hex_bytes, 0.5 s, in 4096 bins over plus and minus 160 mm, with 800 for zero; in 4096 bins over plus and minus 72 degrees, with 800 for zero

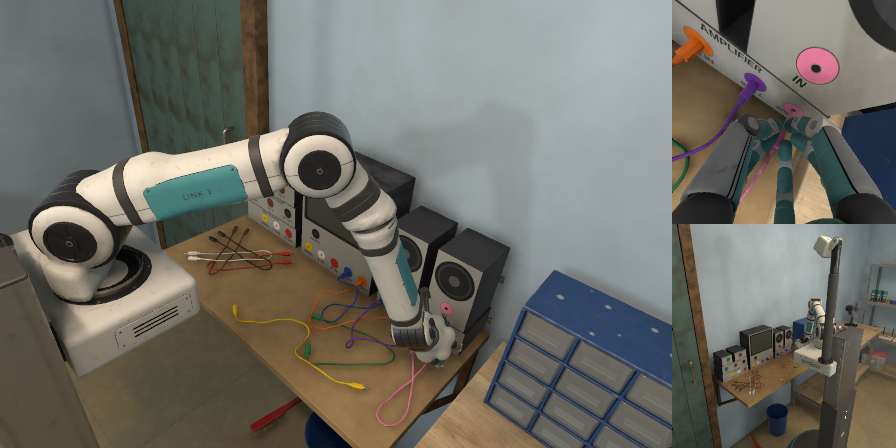R 305 795 714, 47 72 52, 56 21 -80, 16, tips 0 -16 147, 15 -5 147, 9 13 147, -8 14 147, -15 -6 147. Base. Camera 853, 4 55 83, 100 -7 0

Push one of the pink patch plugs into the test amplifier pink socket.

8367EE841800800800E898008008008008008008008008007EE7EA8017FB810802800800800
